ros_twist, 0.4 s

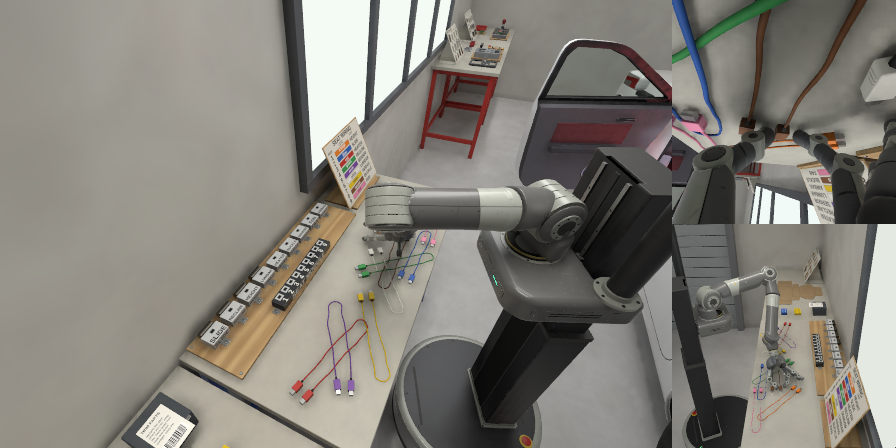R 331 -390 23, -6 -64 -77, 100 -8 0, 23, tips 0 -25 176, 30 124 157, 0 22 178, -30 124 157. Base. Camera 528 639 951, 4 -76 -65, -100 -4 -1

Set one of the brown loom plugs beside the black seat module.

twist: {linear: {x: 0.000, y: 0.000, z: -0.001}, angular: {x: 0.00, y: 0.00, z: 0.00}}
gripper: {position: 0.002}
thumb: {thumb_x: 0.000, thumb_y: 0.014, thumb_z: 0.000}
index: {index_x: 0.000, index_y: 0.000, index_z: 0.000}
middle: {middle_x: 0.000, middle_y: -0.016, middle_z: 0.000}
ring: {ring_x: 0.000, ring_y: 0.000, ring_z: 0.000}
cmd_vel: {linear: {x: 0.000, y: 0.000}, angular: {z: 0.000}}
